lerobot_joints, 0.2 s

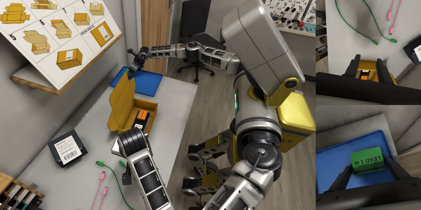R joints 80 32 -98 36 -92 46 15, 692 -377 21, 50 -6 -86, -12 -99 0, 87. L joints 64 59 -45 111 -94 100 -45, 438 254 178, 17 -20 -96, 98 1 17, 41. Torso joints 384. Base. Camera 301 491 770, 14 -64 -75, -96 -26 5
{"right_j1.pos": 80.2, "right_j2.pos": 32.3, "right_j3.pos": -97.6, "right_j4.pos": 36.4, "right_j5.pos": -91.9, "right_j6.pos": 46.1, "right_j7.pos": 14.8, "right_grip.pos": 79, "left_j1.pos": 64.3, "left_j2.pos": 58.8, "left_j3.pos": -45.2, "left_j4.pos": 110.8, "left_j5.pos": -94.0, "left_j6.pos": 100.0, "left_j7.pos": -44.6, "left_grip.pos": 37, "t1.pos": 384.3, "forward.pos": 0.0, "left.pos": 0.0, "turn_left.pos": 0.0}

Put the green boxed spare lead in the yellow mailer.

{"right_j1.pos": 80.2, "right_j2.pos": 32.0, "right_j3.pos": -97.6, "right_j4.pos": 36.0, "right_j5.pos": -91.9, "right_j6.pos": 46.3, "right_j7.pos": 14.6, "right_grip.pos": 79, "left_j1.pos": 64.3, "left_j2.pos": 58.8, "left_j3.pos": -45.2, "left_j4.pos": 110.7, "left_j5.pos": -94.0, "left_j6.pos": 100.0, "left_j7.pos": -44.6, "left_grip.pos": 37, "t1.pos": 384.3, "forward.pos": 0.0, "left.pos": 0.0, "turn_left.pos": 0.0}
